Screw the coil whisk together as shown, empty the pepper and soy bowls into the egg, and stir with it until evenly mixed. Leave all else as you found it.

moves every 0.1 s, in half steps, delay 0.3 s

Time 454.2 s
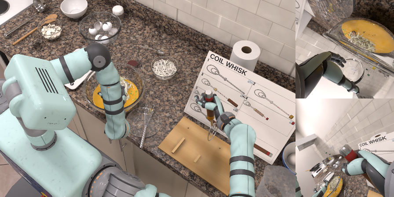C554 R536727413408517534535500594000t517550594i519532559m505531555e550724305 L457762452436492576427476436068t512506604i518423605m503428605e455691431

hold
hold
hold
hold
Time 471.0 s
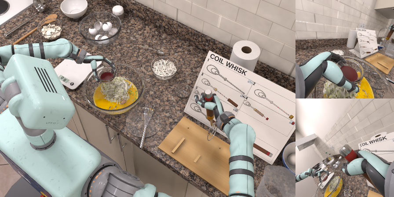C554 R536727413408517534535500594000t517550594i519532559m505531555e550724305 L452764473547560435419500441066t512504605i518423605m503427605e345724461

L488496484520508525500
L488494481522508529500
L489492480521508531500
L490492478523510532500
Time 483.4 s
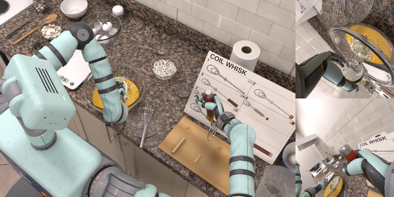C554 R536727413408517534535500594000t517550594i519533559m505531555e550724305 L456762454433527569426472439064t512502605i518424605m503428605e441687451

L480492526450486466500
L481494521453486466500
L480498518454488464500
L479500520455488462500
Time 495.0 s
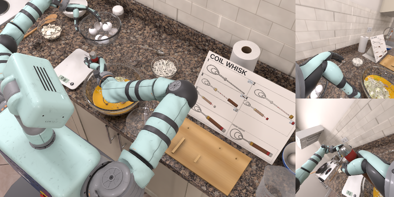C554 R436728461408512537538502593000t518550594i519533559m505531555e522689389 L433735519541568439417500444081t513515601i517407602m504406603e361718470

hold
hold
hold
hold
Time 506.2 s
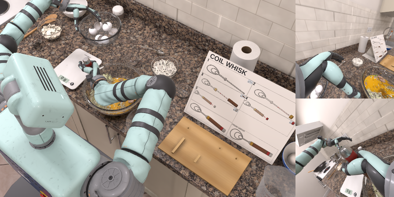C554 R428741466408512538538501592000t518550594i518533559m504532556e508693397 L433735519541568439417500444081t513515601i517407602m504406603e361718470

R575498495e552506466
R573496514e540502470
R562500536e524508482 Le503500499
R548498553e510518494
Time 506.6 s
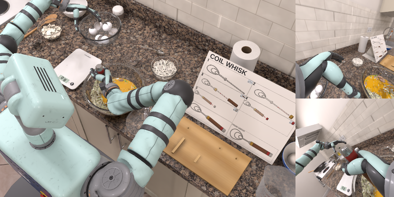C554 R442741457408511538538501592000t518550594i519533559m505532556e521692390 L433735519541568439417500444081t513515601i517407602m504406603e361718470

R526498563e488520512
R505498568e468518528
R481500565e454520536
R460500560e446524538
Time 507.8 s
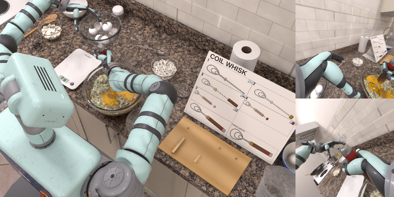C554 R437743484408512537538502593000t518550594i519533559m505531555e507700398 L433735519541568439417500444081t513515601i517407602m504406603e361718470

R536494433e544482480
R553496448e552490475
R566494467e554496471
R572494488e553498468
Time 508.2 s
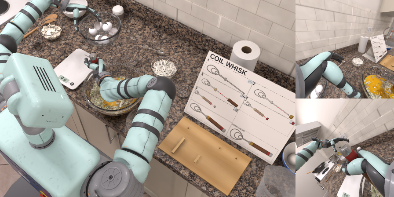C554 R433743471408512538539502592000t518550594i519533559m505531556e509695397 L433735519541568439417500444081t513515601i517407602m504406603e361718470

R567492516e536502477
R557492538e518508489
R534492557e498516503
R512490567e479520516
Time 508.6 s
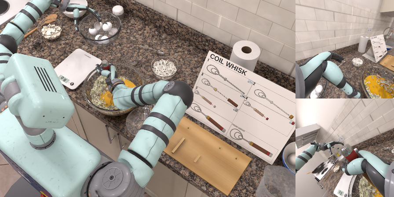C554 R446743464408511538538502592000t518550594i519533559m505531556e520693391 L433735519541568440417500444081t513515601i517407602m504406603e361718470

R489490567e462522526
R470492564e446522533
R454492554e438522535
R443492543e435520532
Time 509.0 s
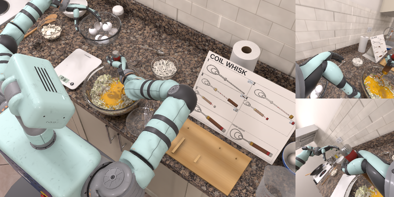C554 R454742477408511537538502593000t518550594i519533559m505531556e521696391 L433735519541568440417500444081t513515601i517407602m504406603e361718470

R430492529e433512528
R425492514e436506523
R425496493e443498518
R426496476e451488513
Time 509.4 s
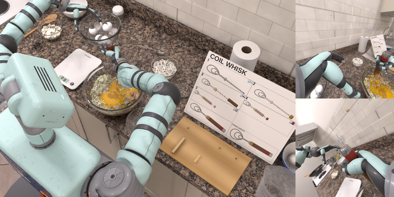C554 R445741490408512537537502593000t518550594i519533559m505531555e509701397 L433735519541568439417500444081t513515601i517407602m504406603e361718470

R438496455e467482509
R455498439e486472501
R476498426e504472498
R497500422e520476493
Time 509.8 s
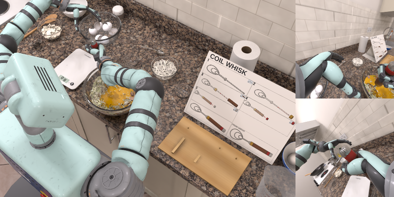C554 R429741490408512537538502593000t518550594i518533559m505531555e497699401 L433735519541568439417500444081t513515601i517407602m504406603e361718470

R520502426e534482490
R538500432e544486484
R553504445e552494482
R565506459e556504479
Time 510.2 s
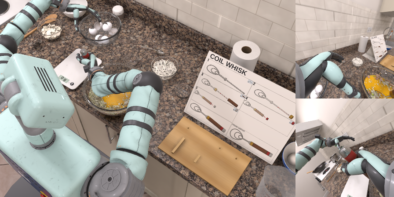C554 R424742476408513538538501592000t518550594i518533559m505531555e498692401 L433735519541568439417500444081t513515601i517407602m504406603e361718470

R571504481e558504476
R570506499t506510493m500504495e550510478
R546504504m500503494e529506487
Re510500494
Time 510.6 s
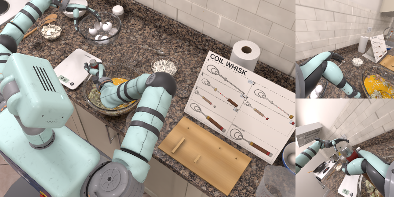C554 R433742466408512538538500592000t518550594i518533559m505532557e509689396 L433735519541568439417500444081t513515601i517407602m504406603e361718470

Rm500503494
hold
Rm500503493
hold
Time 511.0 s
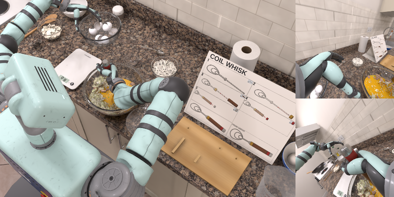C554 R445743465408511538538502592000t520550594i519533559m505532556e516690393 L434735519541568439417500444081t513515601i517407602m504406603e361718470

hold
R504496500
R513496514
R521496531
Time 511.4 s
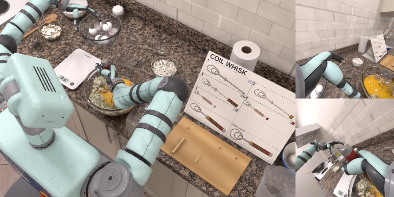C554 R444743465408512537538502593000t521550594i519533559m505531555e516690393 L433735519541568440417500444081t513515601i517407602m504406603e361718470

R515496546
R501496554e475516515
R482496559e458522524
R463492559e447524527
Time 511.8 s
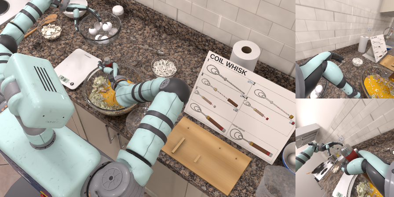C554 R447743469408511537538502593000t521550594i519533559m505531555e517691393 L433735519541568439417500444081t513515601i517407602m504406603e361718470

R447490548e438516527
R435490532e435512525
R429488514e437506521
R427486499e443498515
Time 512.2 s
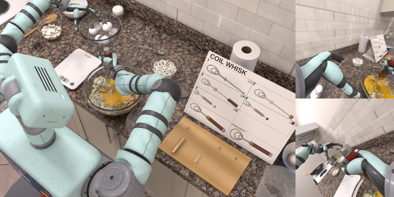C554 R444743483408511537537502593000t521550594i519533559m505531555e509696397 L433735519541568440417500444081t513515601i517407602m504406603e361718470

R433488472
R446492450e487492502
R469494434e505488499
R496496424e519480495
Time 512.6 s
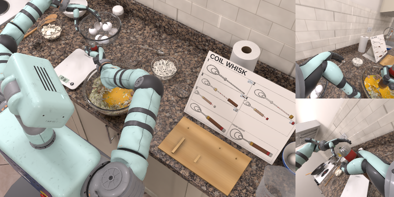C554 R429741488408512537537502593000t521550594i519533559m505531554e497697401 L433735519541568439417500444081t513515601i517407602m504406603e361718470

R518500425e533484491
R538504434e546490485
R555506453e551498484
R564510473e555506481
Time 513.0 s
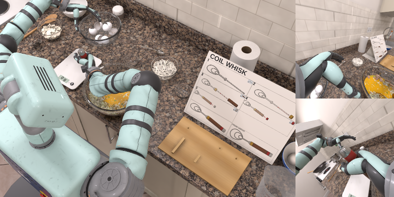C554 R422741475408513538538501592000t521550594i518533559m504531555e497691401 L433735519541568439417500444081t513515601i517407602m504406603e361718470

R568506503e548510484
R560502528e533516487
R534500550e504518500
R500496563e476522514
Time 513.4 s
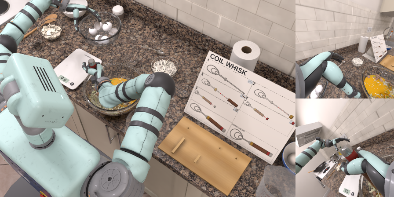C554 R433742466408512538538501592000t521550594i519533559m504531556e508690397 L433735519541568440417500444081t513515601i517407602m504406603e361718470

R468494555e456520520
R446496538e441520526
R432492509e445504519
R432488481e451486513
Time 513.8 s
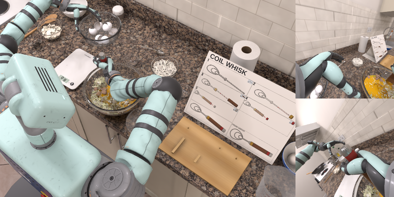C554 R440743476408511537538502593000t521550594i519533559m505531555e510694397 L434735519541568440417500444081t513515601i517407602m504406603e361718470

R451486453e468474507
R472488433e491470499 Le506504501
R498490427e514472492
R521492429e530478488
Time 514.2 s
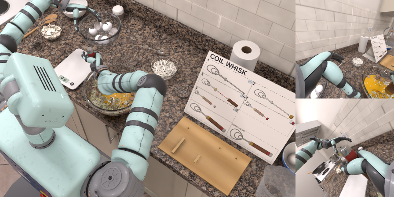C554 R427742480408512537538502593000t521550594i519533559m505531554e499695401 L433735519541568439417500444081t513515601i517407602m504406603e361718470

R541496438e544488484
R558500453e553496480
R570502476e555496477
R573506498e550504478
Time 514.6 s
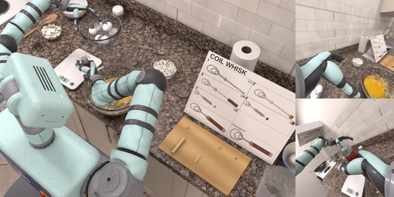C554 R426741466408512538538501592000t521550594i519533559m504531555e501687399 L433735519541568439417500444081t513515601i517407602m504406603e362718470

R563506527e533516487
R545504549e514516496
R514504559e487518511
R483498562e463518520
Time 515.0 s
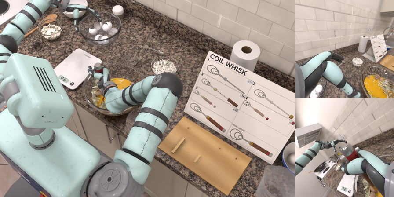C554 R440742460408511538538502592000t522550594i519533559m505531556e513687394 L433735519541568439417500444081t513515601i517407602m504406603e362718470

R455498546e447518527
R438496524e445508523
R437494489e453494517
R445496456e466486510
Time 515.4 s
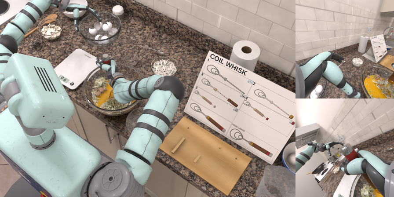C554 R444743471408511537538502593000t522550594i519533559m505530555e511692396 L433735519541568440417500444081t513515601i517407602m504406603e362718470

R470490436e488478500
R500484428
R529490431e548496482
R548490442e567502472
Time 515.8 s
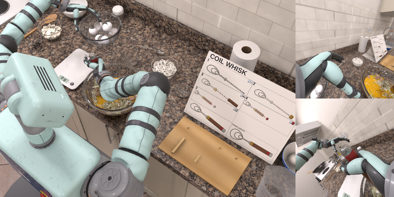C554 R432743474408512537538502593000t522550594i519533559m505530554e502691399 L433735519541568439417500444081t513515601i517407602m504406603e361718470

R564492461e567500468
R571494481e558500469
R570498506e546502473
R563502527e532508481
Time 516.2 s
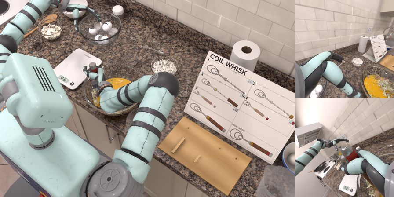C554 R433741460408512538539502592000t522550594i519533559m504531555e511688395 L433735519541568439417500444081t513515601i517407602m504406603e362718470

R544504548e508514498
R523504564e487518514
R494504566e468520523
R467504557e451520532
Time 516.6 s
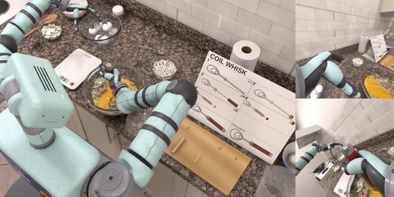C554 R449741460408511537538502593000t522550594i519533559m505531556e522689389 L433735519541568440417500444081t513515601i517407602m504406603e361718470

R446498538e444512532
R434496515e441504530
R436496483e453494521
R449494456e473486510
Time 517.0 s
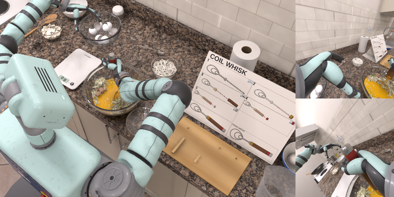C554 R449743474408511537537503593000t522550594i519533559m505530555e516694393 L433735519541568439417500444081t513515601i517407602m504406603e361718470

R477494436e498480499
R503494432e516480488
R509494457e514488492
R505498484e503502499
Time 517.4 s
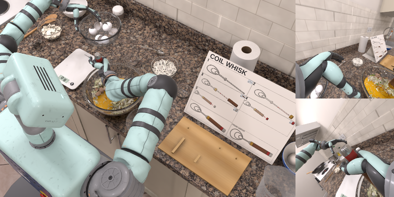C554 R435743473408512538538502592000t522550594i519533559m505530554e508692397 L433735519541568439417500444081t513515601i517407602m504406603e361718470

R500498496e500500500
hold
hold
hold
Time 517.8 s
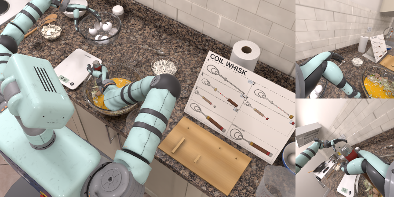C554 R436743463408511538538502592000t522550594i519533559m504530555e510690396 L433735519541568440417500444081t513515601i517407602m504406603e362718470

hold
R499496497
R489496515
R481498533
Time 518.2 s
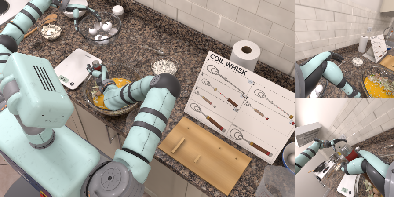C554 R436743464408511538538502592000t522550594i519533559m504530555e510690396 L433735519541568439417500444081t513515601i517407602m504406603e361718470

R482496550
R491496559
R514496559e486524508
R542496552e503524502
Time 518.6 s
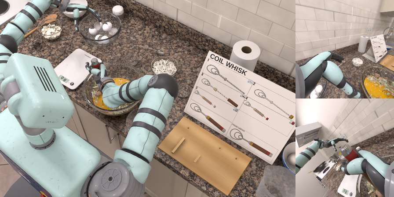C554 R434743468408511537538502593000t522550594i519533559m505530555e508691397 L433735519541568440417500444081t513515601i517407602m504406603e362718470

R564494533e526516492
R576492509e541508485
R575488486e550496478
R568488466e553488473
